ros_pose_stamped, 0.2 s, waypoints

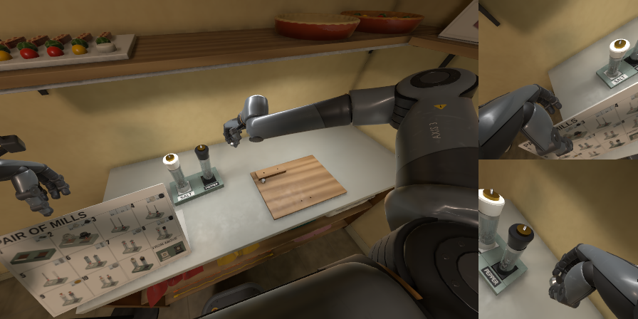R 632 -140 236, 1 0 -100, 92 39 1, 17, tips 17 30 123, 25 64 124, 6 62 124, -14 43 56. L 434 356 337, -34 -8 -94, -90 -26 35, 59, tips 17 -9 124, 27 -85 125, 6 -85 125, -16 -85 121. Base. Head -16 47. Camera 127 -22 684, 66 -19 -73, -28 -96 0
right_pose: {position: {x: 0.6320, y: -0.1397, z: 0.2362}, orientation: {x: 0.552, y: 0.834, z: 0.001, w: 0.004}}
right_gripper: {position: 0.0170}
right_thumb: {thumb_x: 0.0169, thumb_y: 0.0299, thumb_z: 0.1230}
right_index: {index_x: 0.0251, index_y: 0.0645, index_z: 0.1243}
right_middle: {middle_x: 0.0056, middle_y: 0.0623, middle_z: 0.1243}
right_ring: {ring_x: -0.0136, ring_y: 0.0427, ring_z: 0.0561}
left_pose: {position: {x: 0.4336, y: 0.3557, z: 0.3369}, orientation: {x: 0.786, y: -0.592, z: -0.111, w: 0.137}}
left_gripper: {position: 0.0594}
left_thumb: {thumb_x: 0.0166, thumb_y: -0.0088, thumb_z: 0.1239}
left_index: {index_x: 0.0270, index_y: -0.0845, index_z: 0.1248}
left_middle: {middle_x: 0.0056, middle_y: -0.0849, middle_z: 0.1247}
left_ring: {ring_x: -0.0160, ring_y: -0.0850, ring_z: 0.1207}
base: {forward: 0.0000, left: 0.0000, turn_left: 0.000}
head: {pan: -0.280, tilt: 0.820}

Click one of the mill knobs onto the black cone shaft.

right_pose: {position: {x: 0.6388, y: -0.0915, z: 0.2581}, orientation: {x: 0.530, y: 0.848, z: 0.002, w: 0.008}}
right_gripper: {position: 0.0024}
right_thumb: {thumb_x: 0.0178, thumb_y: 0.0397, thumb_z: 0.1203}
right_index: {index_x: 0.0251, index_y: 0.0588, index_z: 0.1227}
right_middle: {middle_x: 0.0056, middle_y: 0.0574, middle_z: 0.1223}
right_ring: {ring_x: -0.0134, ring_y: 0.0423, ring_z: 0.0567}
left_pose: {position: {x: 0.4335, y: 0.3559, z: 0.3367}, orientation: {x: 0.786, y: -0.592, z: -0.111, w: 0.138}}
left_gripper: {position: 0.0598}
left_thumb: {thumb_x: 0.0167, thumb_y: -0.0085, thumb_z: 0.1238}
left_index: {index_x: 0.0271, index_y: -0.0847, index_z: 0.1248}
left_middle: {middle_x: 0.0056, middle_y: -0.0851, middle_z: 0.1247}
left_ring: {ring_x: -0.0161, ring_y: -0.0852, ring_z: 0.1207}
base: {forward: 0.0001, left: 0.0000, turn_left: 0.000}
